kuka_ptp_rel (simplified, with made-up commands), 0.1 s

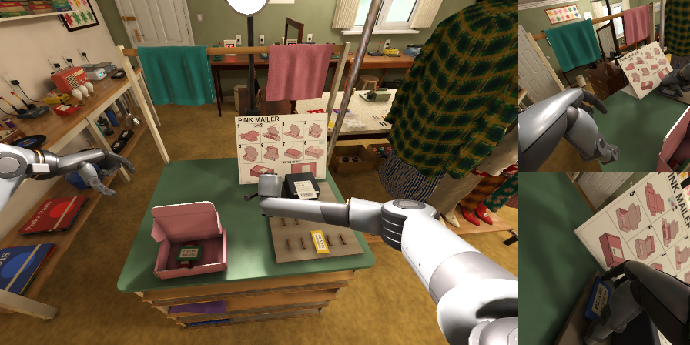R joints 53 36 -78 82 19 -67 72, 657 -123 827, 5 -28 -96, 100 1 5, 65, tips 17 -9 123, 29 102 125, 6 44 75, -13 41 67. L joints 5 61 12 116 83 -69 11, 546 339 1073, 3 -37 -93, -95 26 -14, 40, tips 17 -7 124, 27 -85 125, 6 -44 75, -13 -40 67. Torso joints 693. Base. Head -6 43. Camera 132 -8 1454, 73 -7 -68, -10 -100 0

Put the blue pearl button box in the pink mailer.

R: GRIP(53.9)
R: SET_thumb({thumb_x -0.3, thumb_y 6.5, thumb_z -0.2})
R: SET_index({index_x -0.8, index_y -6.0, index_z 0.0})
L: GRIP(40.4)
